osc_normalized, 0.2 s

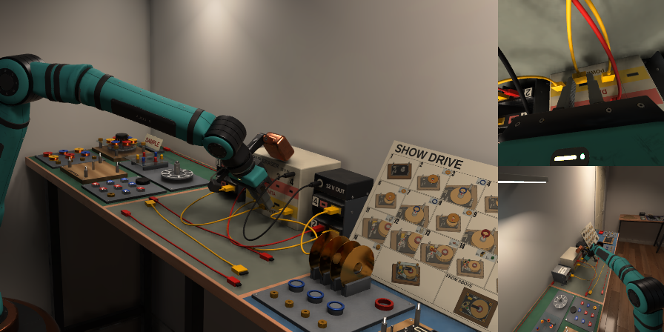R 473 -734 62, 56 -15 -82, 27 96 0, 22. Camera -761 -1619 576, 77 58 -27, 61 -79 3

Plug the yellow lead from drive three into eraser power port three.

[0.010, -0.002, -0.003, 0.000, 0.000, 0.000, 0.99]
